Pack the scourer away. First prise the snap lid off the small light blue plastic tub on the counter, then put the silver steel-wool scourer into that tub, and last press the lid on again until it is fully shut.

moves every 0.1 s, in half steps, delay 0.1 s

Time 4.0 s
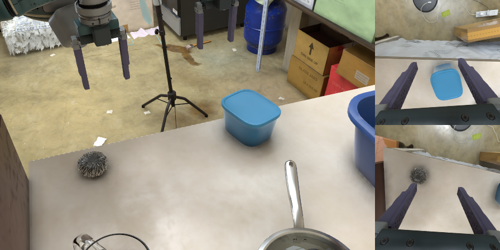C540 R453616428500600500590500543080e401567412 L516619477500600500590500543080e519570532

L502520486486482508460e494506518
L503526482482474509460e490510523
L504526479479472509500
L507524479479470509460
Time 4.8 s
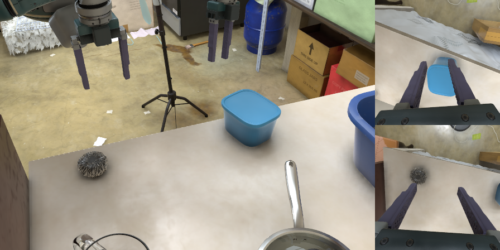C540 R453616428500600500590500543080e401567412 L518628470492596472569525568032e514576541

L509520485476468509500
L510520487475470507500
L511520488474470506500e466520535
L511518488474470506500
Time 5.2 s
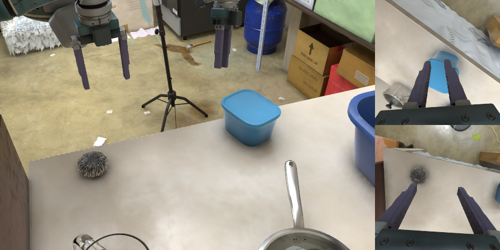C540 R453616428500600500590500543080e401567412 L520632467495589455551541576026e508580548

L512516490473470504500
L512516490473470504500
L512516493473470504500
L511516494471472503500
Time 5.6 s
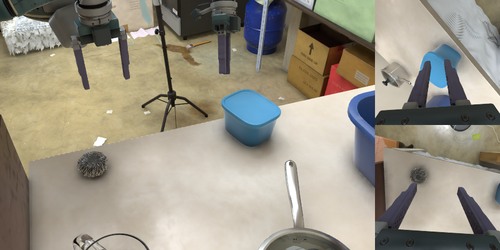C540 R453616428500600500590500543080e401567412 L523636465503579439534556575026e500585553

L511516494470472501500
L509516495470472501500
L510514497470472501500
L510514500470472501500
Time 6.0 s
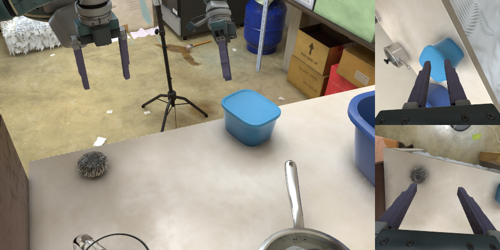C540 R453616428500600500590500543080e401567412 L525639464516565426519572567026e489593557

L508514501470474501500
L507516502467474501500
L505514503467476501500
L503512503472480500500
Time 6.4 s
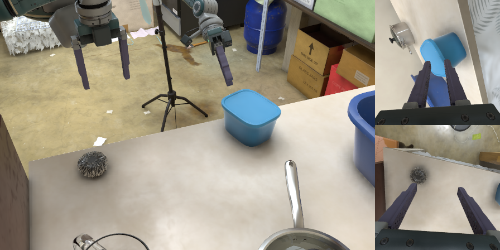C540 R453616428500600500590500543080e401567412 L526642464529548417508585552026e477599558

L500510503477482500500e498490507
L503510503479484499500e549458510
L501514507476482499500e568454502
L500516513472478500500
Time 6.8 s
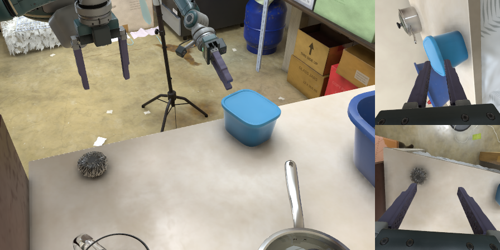C540 R453616428500600500590500543080e401567412 L526644465540534415503592538026e483594559

L490514510466478499500
L486510508465478498500
L483508508466480496500
L481508508470484498500
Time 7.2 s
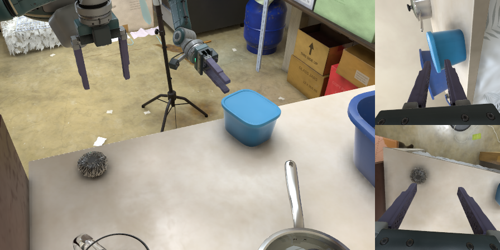C540 R453616428500600500590500543080e401567412 L524647467553514416500599516026e482600556

L479506506473486498500
L482504507477488500500
L488502504484494500500
hold
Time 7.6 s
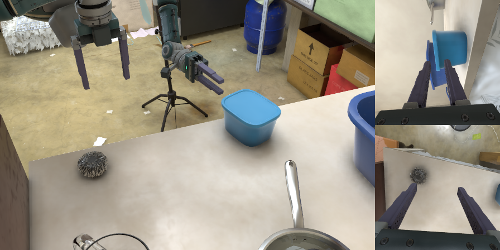C540 R453616428500600500590500543080e401567412 L520648469559501419500600501026e477606553

hold
L502500499
hold
L505500493
L513498482
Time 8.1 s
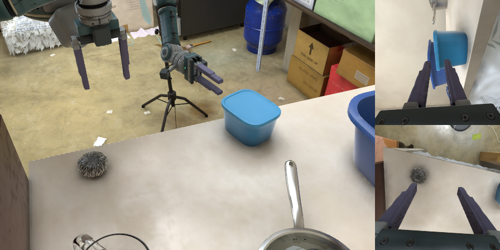C540 R453616428500600500590500543080e401567412 L520648469559500419500600500026e478606553

L523496471
L527496466
L525498467
L519500472
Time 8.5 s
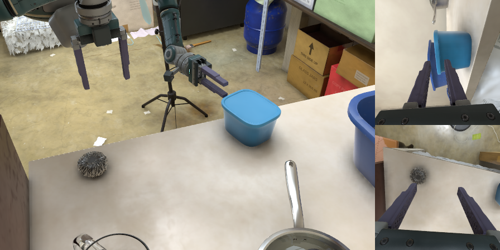C540 R453616428500600500590500543080e401567412 L525647463559500419500600500026e479609550

L515500477
L513500484
L510500487
hold
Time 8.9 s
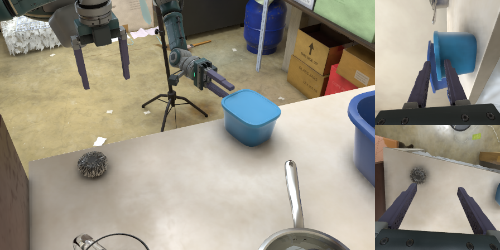C540 R453616428500600500590500543080e401567412 L528647459559500419500600500026e480611547

hold
hold
L500500500500500500474
hold
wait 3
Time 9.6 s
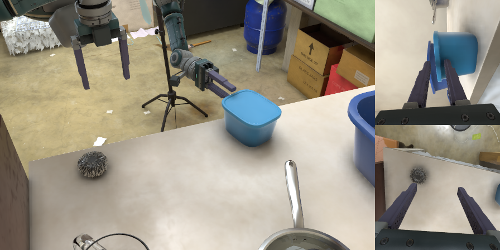C540 R453616428500600500590500543080e401567412 L528647458559500419500600500021e480611547

hold
hold
hold
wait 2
R503506495504510499460e496496498 L497482497500502500500e500502500
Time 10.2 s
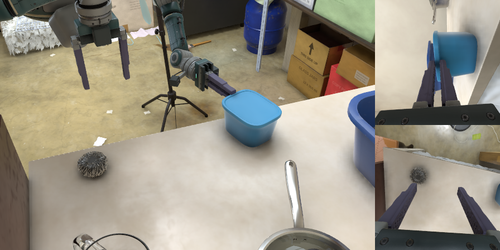C540 R453616428500600500590500543080e401567412 L528647458559500419500600500009e480611547

R506512488509522498460e491494495 L493466495500508500500e511480517
R506516482513532497460e488500494 L482468487500520500500e534470517
R508516481516536497500 L471484477500532500500
R509518480516536497500 L465496472500540500500
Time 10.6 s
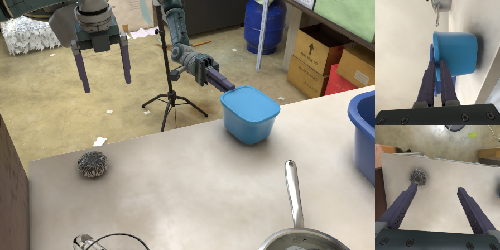C540 R454618425502600507596496528077e399567411 L526642456552501414500600500009e486606549

R512516480516536497460 L462500472500542500500
R512518480515536496467 L460500473500542500500
R511518478515538496500 L460500473500540500500
R511518478514538499500 L462500474500540500500
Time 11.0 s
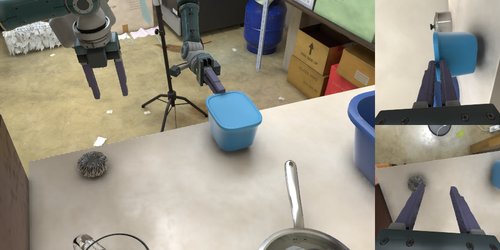C540 R456622421507598517600493503041e397570410 L518642451526501403500600501009e498601546

R512516480516538497500 L462500474500542500500
R512516480516536497500 L462498474500542500500
R511516478515536496500 L460498476500540500500
R512518477515536496500 L461500477500540500500
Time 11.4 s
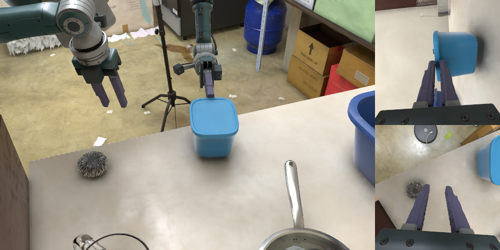C540 R459625417513596525597493476030e396574410 L510642445497501400500600501009e506598539

R512518477515538496500 L461500477500542500500
R512518477516536497500 L462500479500542500500
R512516477516536497500 L462500479500540500500
R511516478514536499500 L461500480500540500500
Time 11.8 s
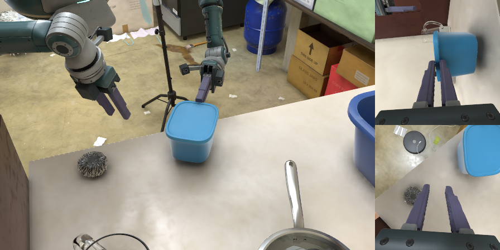C540 R461629413522592531588495452030e394577410 L502642441469501405500600501009e511599530

R511516478513536497500 L461500480500540500500
R511514481512530498500 L462500482498540501500
R509510485509524498500 L464500480498540501500
R507506492506514498500 L466506483500536500500
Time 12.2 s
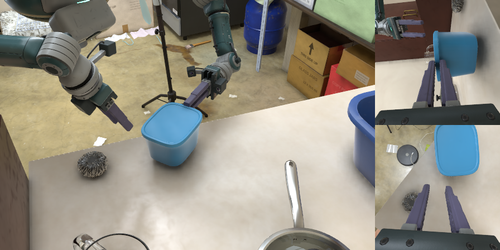C540 R463632409531589533574499433030e394580410 L495642437444500417500600500009e512602520

L472512487502530499500
L484522493500518500500
L493526495
L497520500
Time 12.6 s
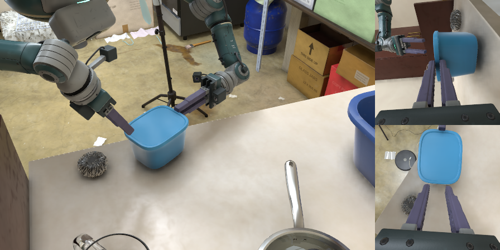C540 R464632408533588534571500430030e393580410 L490645435430500429500600500009e510607510

hold
hold
L502502499
hold
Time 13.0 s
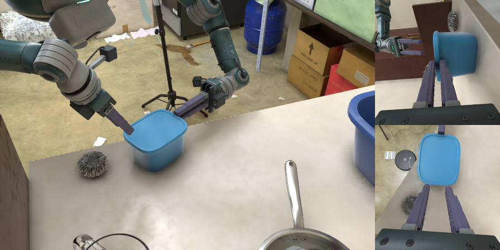C540 R464632408533588534571500430030e393580410 L490647435430500429499600500009e509607510

hold
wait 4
L502502499
hold
hold
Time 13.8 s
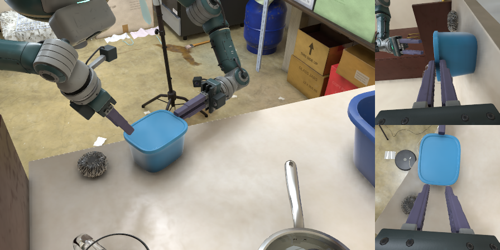C540 R464632408533588534571500430030e393580410 L490647435430500428500600500009e509608509

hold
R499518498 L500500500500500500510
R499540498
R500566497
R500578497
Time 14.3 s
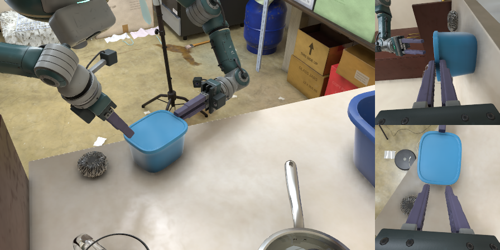C540 R464637408533588534572500430030e394583411 L490647435430499428499600500009e509608509

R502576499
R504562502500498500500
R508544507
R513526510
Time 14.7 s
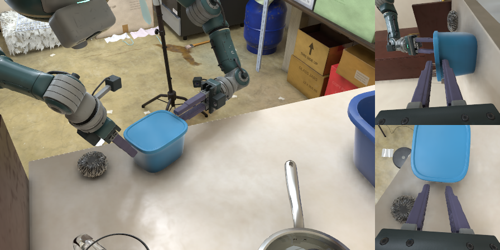C540 R464651408533588534572500431030e398589415 L490647435430500428500600500019e509608509

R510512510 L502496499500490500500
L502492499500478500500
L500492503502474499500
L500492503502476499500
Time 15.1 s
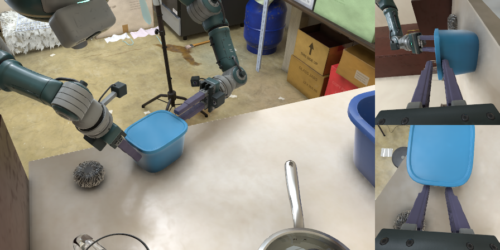C540 R466653409532588534572500431030e399589416 L490646435437500422500600500019e510606517

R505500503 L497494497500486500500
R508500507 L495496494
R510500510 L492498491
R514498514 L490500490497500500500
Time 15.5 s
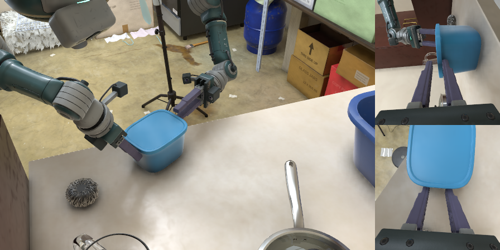C540 R466654409532589533572500431030e399589416 L490645434444500417500600501018e510605520

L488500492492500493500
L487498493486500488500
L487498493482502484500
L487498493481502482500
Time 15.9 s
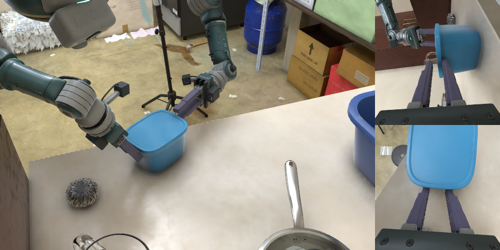C540 R466654409531589532572500431030e400589416 L490645434444499417506600495018e509606520

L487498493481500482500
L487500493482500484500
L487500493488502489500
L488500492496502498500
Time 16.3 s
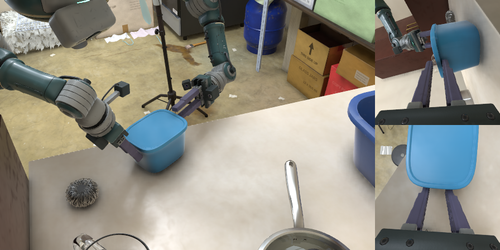C540 R466654410531589532572500431030e400589416 L490645435444496417518597484018e508607520

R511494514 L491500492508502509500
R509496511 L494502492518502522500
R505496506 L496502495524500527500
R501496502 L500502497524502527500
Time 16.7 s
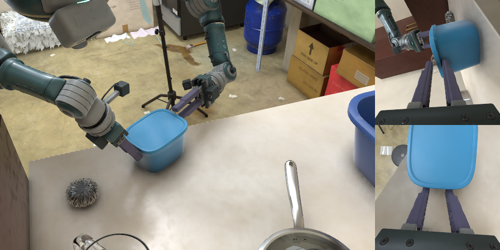C540 R466654410531589533572500431030e399589416 L490645435444498417510599491018e509606520

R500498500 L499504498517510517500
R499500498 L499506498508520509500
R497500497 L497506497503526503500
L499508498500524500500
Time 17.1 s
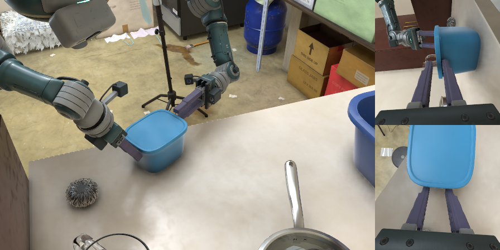C540 R466653409532588534572500431030e399589416 L490646435437500422500600500019e510606514

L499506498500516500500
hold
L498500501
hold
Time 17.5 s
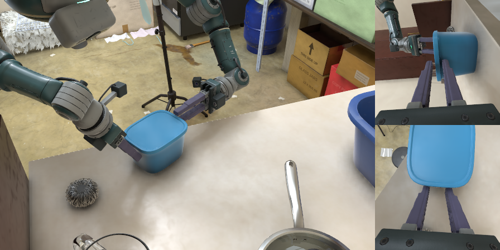C540 R466653409533588534572500431030e399589416 L490647434430500428500600500019e509607509

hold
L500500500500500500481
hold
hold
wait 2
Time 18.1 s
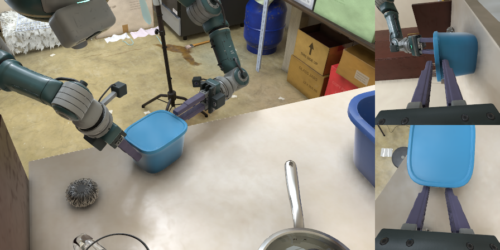C540 R466653409533588534572500431030e399589416 L490647434430500428500600500012e509607510

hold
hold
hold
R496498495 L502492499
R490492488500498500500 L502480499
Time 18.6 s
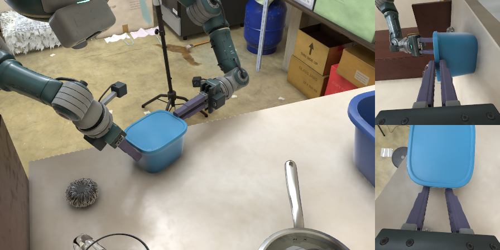C540 R465653409533588534572500431030e399589415 L490646434430500428500600500009e509607510

R487480484 L502470499
R490468488 L500468500
R495462494 L500476500
R497464497
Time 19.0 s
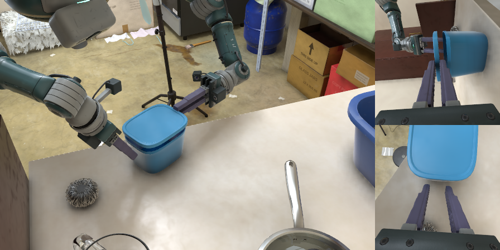C540 R464648407532588534573500431030e397587414 L490641434430500428500600501009e512603513

R497474500 L500496500
hold
hold
R501500502
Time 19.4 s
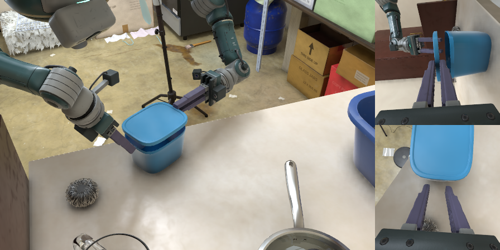C540 R463644406532588534573500431030e396585413 L490640434430500428500600500009e512603514

hold
hold
hold
L498500501
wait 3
R494480492498496501500 L514500489500490500500
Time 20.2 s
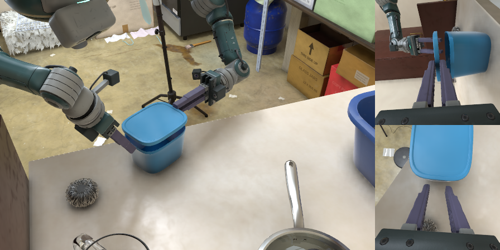C540 R463644407532588534573500431030e396585413 L490640434430500428500600500009e512603514

R486460486496494501540 L528500480500480500500
R477456480491484502540 L537500473499474498500
R468468479485474504540 L540502470500472500500
R468484479484466505540 L543502471500470500500
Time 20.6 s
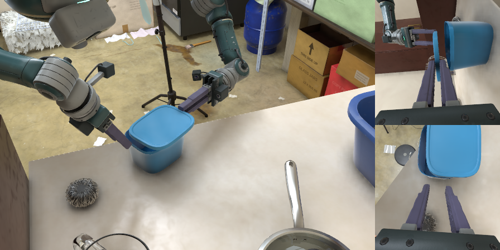C540 R460638404529590533578498437039e394581411 L495640430440500420500600500009e512603515

R469498481482466507537 L546502474500470500500
R471506483482466507500 L547500475500470500500
R471508483482466507500 L547500478500470500500
R471510480482466507500 L549500478500470500500
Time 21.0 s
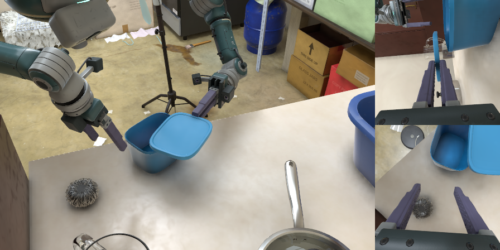C540 R454637400518595527590495457075e394578410 L504640425457500410500600500009e511604517

R470512478481466505500 L549500481500472500500
R470514478481466505500 L545500482500474500500
R470514478482466507500 L537502486500478500500
R468516477482466507500 L524500491500486500500
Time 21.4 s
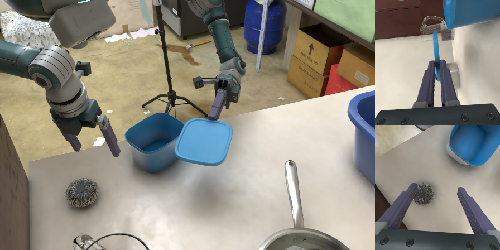C540 R448640396509598518598494481080e393578410 L513640421475500403500600500009e510606518

R469518474484466505500
R467520475481466505500
R470518478484466505500
R474514480485472504500
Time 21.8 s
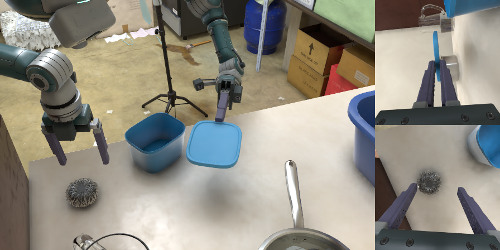C540 R442643391503600507600497505080e389578409 L516640421479500402500600500009e509606519

R481510482488478504500 L500500500
R488506489
hold
hold
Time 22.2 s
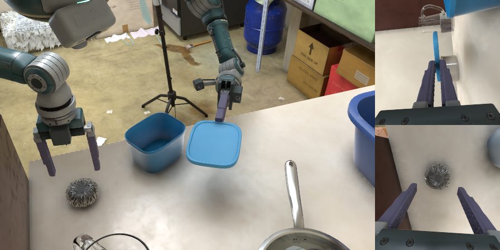C540 R438645388500600500598500518080e387578408 L516640421479500402500600500009e509606519

R500500500500500500500
hold
R501512502
R501532502
R501548502
R501554502
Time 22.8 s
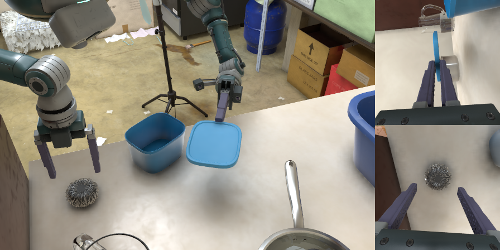C540 R439649388500600500598500518080e388581409 L516640421479500402500600500009e509606519

R501554502
R502552499
R500550500
R500546500
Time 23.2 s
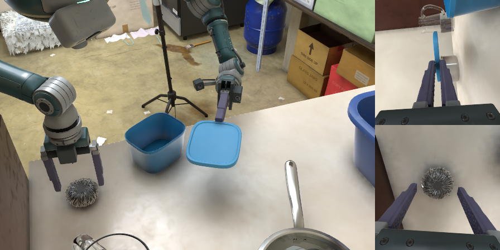C540 R439660388500600500598500518080e391586411 L516640421479500402500600500009e509606519

R500532500
R500516500
hold
hold
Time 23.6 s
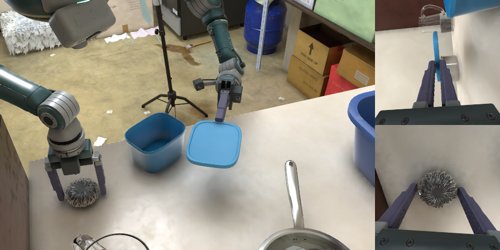C540 R439665388500600500598500518080e392588412 L516640421479500402500600500009e509606519

R500500500500500500470
hold
hold
hold
hold
